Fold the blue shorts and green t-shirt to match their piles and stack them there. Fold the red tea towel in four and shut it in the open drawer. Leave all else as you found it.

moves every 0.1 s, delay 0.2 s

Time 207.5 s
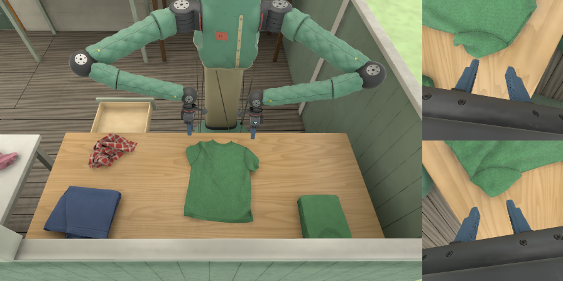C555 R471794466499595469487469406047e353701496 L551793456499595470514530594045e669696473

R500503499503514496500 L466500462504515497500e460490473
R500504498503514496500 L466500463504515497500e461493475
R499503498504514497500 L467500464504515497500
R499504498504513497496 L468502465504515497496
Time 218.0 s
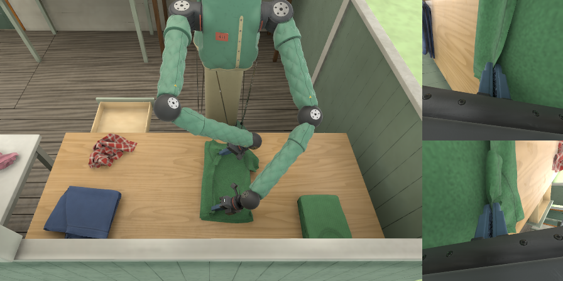C555 R513822450423564504436423503003e453713443 L502822368424564504564577497003e620750463

hold
hold
hold
R500499501
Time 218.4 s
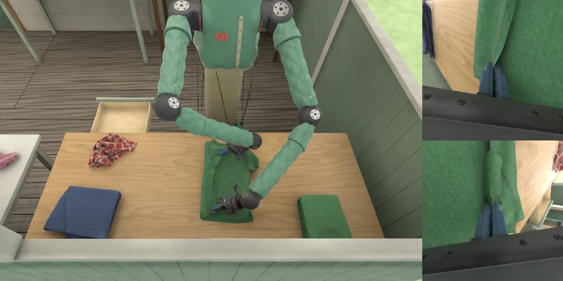C555 R513822450424564504436423503003e453712443 L502822368424564504564576497003e620750463

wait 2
L499497501
hold
L499498501
hold
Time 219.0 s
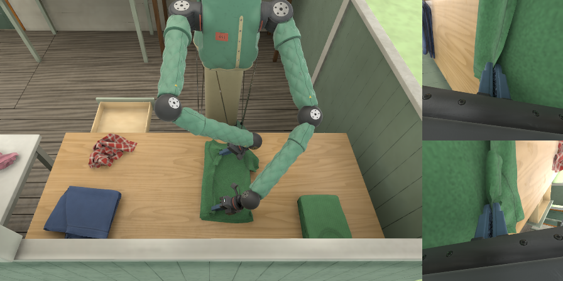C555 R513822450424564504436423503003e453713443 L502822368424564504564576497003e620750463

R499499501500500500510 L499498502500500500510
R499499501500500500504 L500498501500500500505
R500498501500500500510 L500498501500500500504
hold
hold
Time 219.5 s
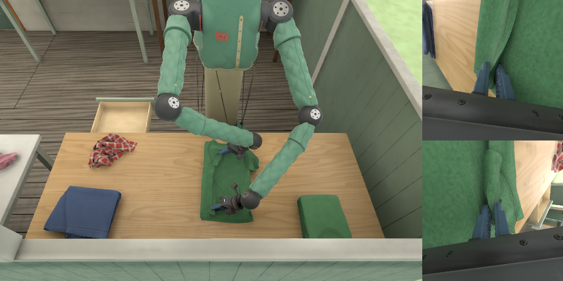C555 R513822450423564504436423503005e453713443 L502822368423564504564577497012e620750463

hold
R500500501500500500506 L501499501500500500506
R501499501 L502498501
R504499501500500499504 L505499501
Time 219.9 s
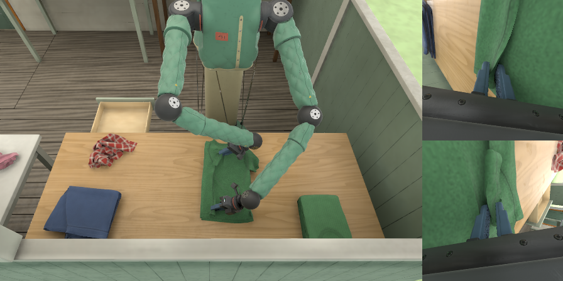C555 R513821450423564504436423503017e453712443 L502821368423564504564577497018e620750463

R509496500 L509496500
R512494500 L512493500500500499504
R513490501500500499500 L514489500499500498500
R513487501499500495500 L513486501499500494500
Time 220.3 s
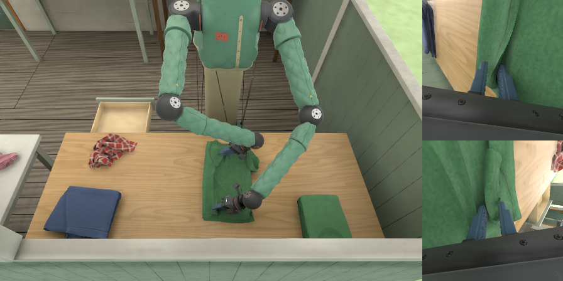C555 R517820449423564504436423503021e455712443 L505820368423564504564577497022e622750463

R512485501499500488500 L511483502499500488500e500473487
R511481501499500483500 L511479502499500483500e498462482
R511476500499500481500 L511475502499500481500e496458482
R511476499499500484500 L510475502499500484500e494464485
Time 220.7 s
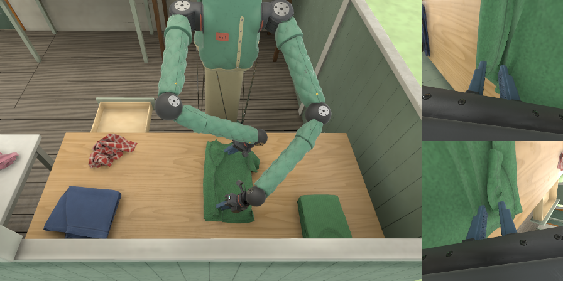C555 R522814449434575504425434504021e450708442 L511814368434575503575566496022e628738460

R509479500499500487500 L509477501499500487500
R506486501500500492500 L507485501500500491500
hold
R501498500500500499500
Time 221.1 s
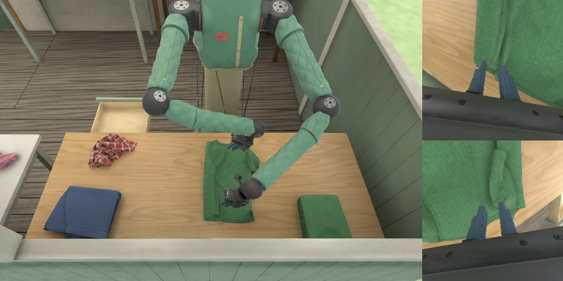C555 R526806449449586503414449504021e441704443 L515805369449586502586551496022e629724455

R500499501
hold
hold
hold
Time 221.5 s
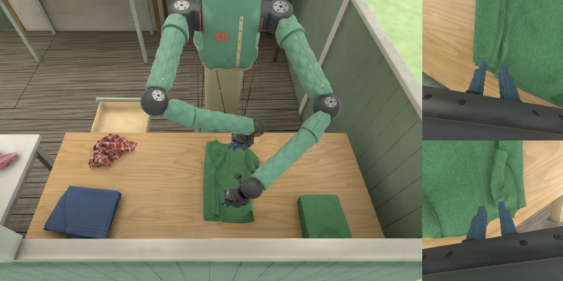C555 R527806449450587503414450504021e440703443 L515805369450587502587550496022e629723455

R498499502 L498497502
hold
hold
hold
R508500499500500497503 L507501501500500497500
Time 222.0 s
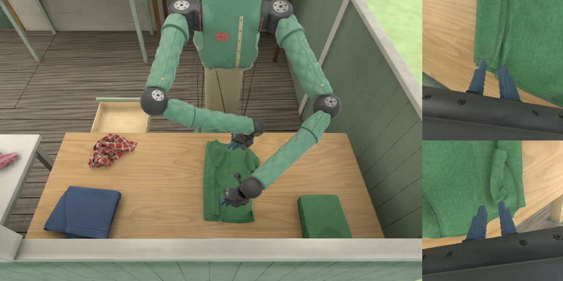C555 R526806449450587503414450504021e440703443 L515805369450587502587550496022e629723455

R519502497499500494506 L517503500499500493505
R530504494499500490500e509511500 L527504499499499489500
R538505493499499487504e511513500 L534506499499499486508
R543506492499499485500e512514500 L537507499500499485500
